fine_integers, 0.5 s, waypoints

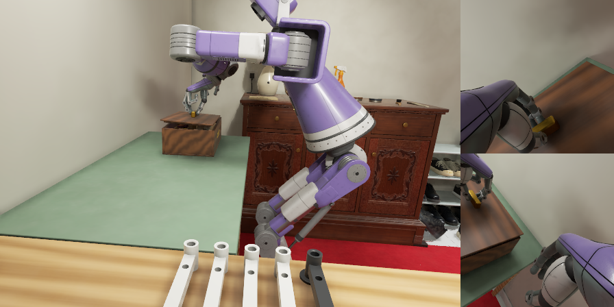R 400 -340 956, 0 1 -100, 88 47 0, 26, tips 15 26 124, 24 67 125, 6 68 125, -10 40 66. L 422 -50 902, 11 5 -99, -99 -3 -11, 11, tips 15 -34 124, 23 -60 125, 6 -59 125, -10 -43 56. Base. Camera 169 1154 1072, 8 -96 -27, -99 -9 4
40010,-33982,95580,-16204,-26848,-68,2591,1516,2634,12436,2369,6697,12535,638,6751,12521,-994,4005,6595,42179,-5041,90188,-21784,21065,-608,1067,1476,-3368,12403,2319,-5950,12505,642,-5919,12544,-1011,-4305,5579,0,0,0

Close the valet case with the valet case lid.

39997,-33966,95586,-16205,-26849,-69,2597,1485,2606,12507,2393,6679,12574,636,6779,12563,-996,4004,6604,42130,-5626,89727,-21896,21130,-782,0,1622,-5467,11607,2187,-5041,12195,564,-4814,12037,-1009,-4309,5572,-13,-4,0
